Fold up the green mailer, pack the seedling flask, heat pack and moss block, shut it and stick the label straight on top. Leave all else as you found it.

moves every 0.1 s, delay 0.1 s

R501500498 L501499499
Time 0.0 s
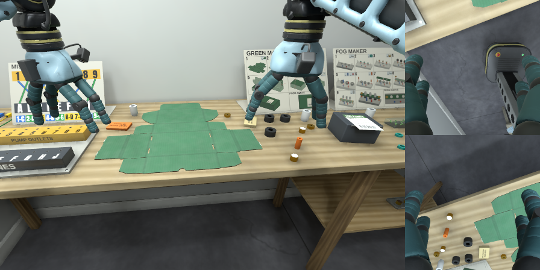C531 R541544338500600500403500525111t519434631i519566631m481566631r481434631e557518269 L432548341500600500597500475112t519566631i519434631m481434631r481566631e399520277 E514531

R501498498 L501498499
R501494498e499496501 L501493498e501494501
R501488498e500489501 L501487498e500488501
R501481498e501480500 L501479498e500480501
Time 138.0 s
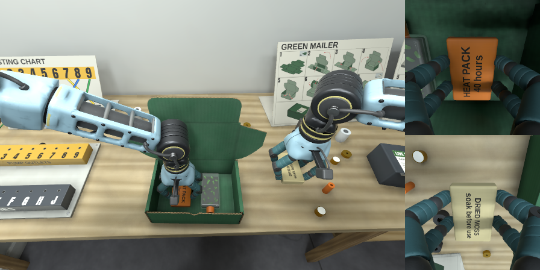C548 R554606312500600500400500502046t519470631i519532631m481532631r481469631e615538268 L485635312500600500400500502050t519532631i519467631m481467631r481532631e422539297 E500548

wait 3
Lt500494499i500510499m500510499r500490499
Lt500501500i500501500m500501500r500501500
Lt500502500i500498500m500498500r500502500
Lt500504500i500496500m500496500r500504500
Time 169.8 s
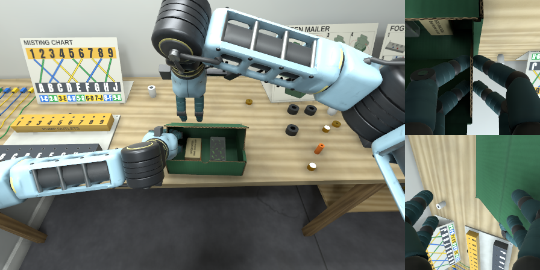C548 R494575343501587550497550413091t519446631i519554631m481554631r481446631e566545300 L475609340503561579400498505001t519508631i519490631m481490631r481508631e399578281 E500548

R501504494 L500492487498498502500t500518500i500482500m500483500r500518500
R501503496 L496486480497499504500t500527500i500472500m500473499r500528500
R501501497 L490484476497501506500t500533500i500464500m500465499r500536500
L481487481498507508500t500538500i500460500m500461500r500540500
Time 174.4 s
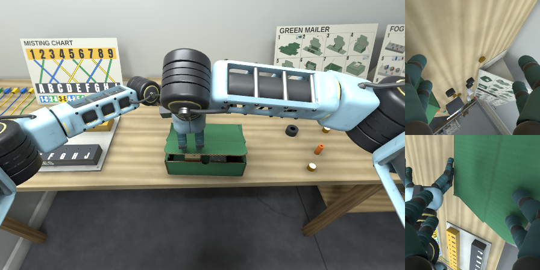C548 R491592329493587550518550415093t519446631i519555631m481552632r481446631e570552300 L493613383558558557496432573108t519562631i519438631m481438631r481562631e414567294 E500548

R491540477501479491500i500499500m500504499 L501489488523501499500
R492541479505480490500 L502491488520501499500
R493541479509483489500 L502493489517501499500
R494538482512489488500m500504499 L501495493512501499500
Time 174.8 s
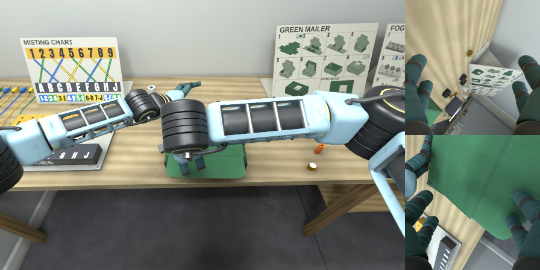C548 R488604323492585552540551423092t519446631i519555631m481553631r481446631e569556300 L493610380559545567496418557108t519562631i519438631m481438631r481562631e408572290 E500548

R495535486514495488500m500504499 L500497496508500499500
R496530493516502488500
R498527497517506488500e459503500
R499524501518509489500m500502500e455498498
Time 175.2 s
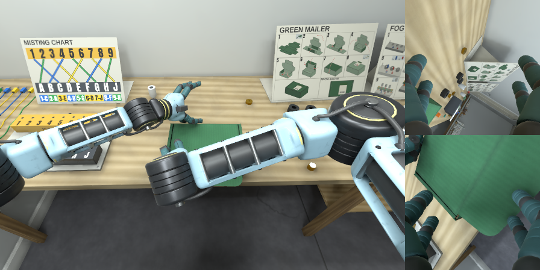C548 R487615320503575566549556433092t519446631i519554631m481555630r481446631e558559301 L493609380559539570495415552108t519562631i519438631m481438631r481562631e407576288 E500548

R500523504519510491500e454495496
R501520508520511493500e455496494 L501501500498500501500e502491505
R501516510519511495500e460501492 L502503501494500501500
R501504510514507497500e475502494 L502504504487500501500
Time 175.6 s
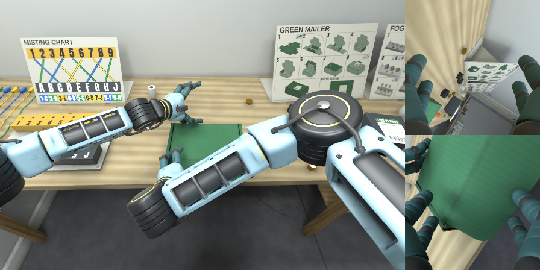C548 R487622324520556580547566442092t519446631i519554631m481556631r481446631e544558299 L494610380559542569496416555107t519562631i519438631m481439632r481562631e407574289 E500548

R501492508509503499500m500499500e492498498 L501507507481500501500
R502479507504499501500e502485502 L500509509478500501500
R502470509i500497501m500496501e504470501 L500509509477499502500i500498499m500498499
R502465513499500501500i500496501m500493502e506468501 L501510507476500501500
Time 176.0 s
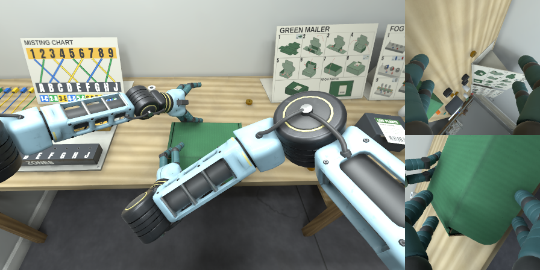C548 R487617325521552583547569445095t519446631i519557630m481561629r481446631e541554299 L493613383559556558496430571105t519562631i519441632m481441632r481562631e413562295 E500548

R501465519497504499500i500495501m500491502 L502510504476500501500i500496498m500495498
R502468526494509499500i500494501m500489502 L502509502478500500500i500495498
R503473531492513498500i500494501m500488502 L502509501482500500500i500494497m500494498
R505479533490516499500i500494501m500488502 L502506499488500500500m500493498
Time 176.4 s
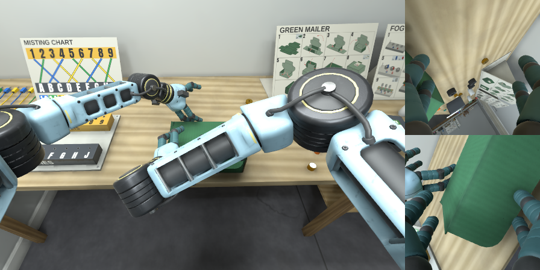C548 R488606334531558575542563434091t519446631i519554631m481558630r481446631e542547299 L493617385559570541497452587105t519562631i519440632m481440632r481562631e421564297 E500548

R506484533489518499500i500496501m500488502 Li500493497m500493498
R506490528489517501500m500489502
R505495521490514501500m500490502 Lm500494498
R504498513493509501500i500501501
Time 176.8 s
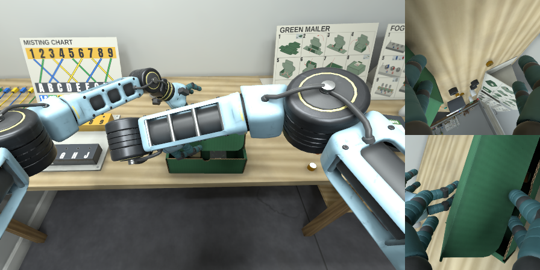C548 R490603342543566561529554421088t519446631i519551631m481552631r481446631e540548298 L493617385559571539497455589108t519562631i519438630m481438631r481562631e424564298 E500548

R502499506497504501500
Ri500502500m500495501 Li500496499m500495498
Rm500496501
Ri500502499m500497501 Li500497500
Rm500497501
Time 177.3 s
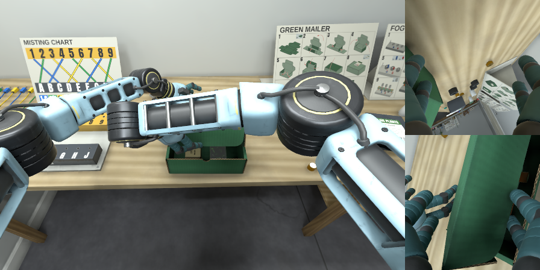C548 R490603343545569557526552418090t519446631i519553632m481551632r481446631e539548298 L493617385558571539497455589110t519562631i519435630m481437631r481562631e423564298 E500548

R503499499500499503500t500512500i500502500m500500499r500512500 Li500499500
R506497500498499509500i500501500m500502499
R508497500496499514500t500512500r500512500 Li500501500
R509497500494500518500t500499500i500497500m500497500r500501500 Li500502500
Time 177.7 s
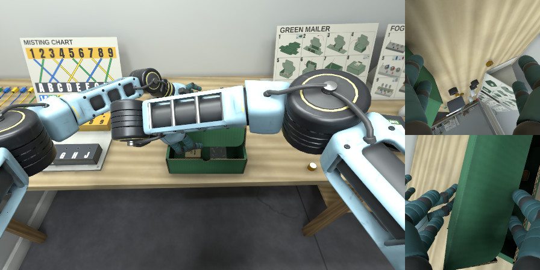C548 R491603343539573556522552417081t519457631i519555631m481554631r481456631e544548299 L494617385558571539496455589111t519562631i519435630m481438631r481562631e424564298 E500548

R509498499493501519500t500501500i500490501m500489501r500504500 Li500503501
R508498499492501519500i500489501m500488501r500504500 Lm500496498
R507498499492501519500
R506498500492501519500i500495501m500492501
